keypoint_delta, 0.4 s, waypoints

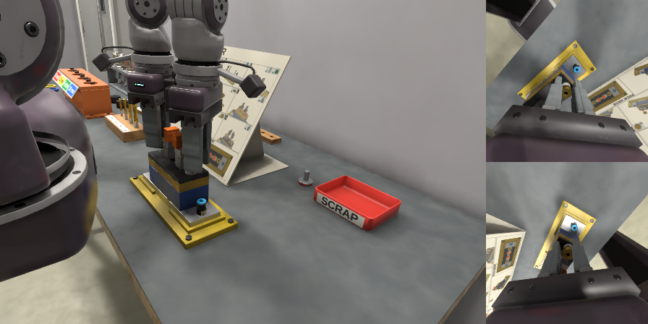R -62 203 439, -1 100 0, -24 0 -97, 24. L -149 203 527, 0 100 0, 23 0 97, 22. Base. Camera 317, 3 42 91, 100 -6 0

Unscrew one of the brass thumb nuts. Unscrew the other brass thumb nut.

R500501498511499513490499488 L501501501510499513489499488
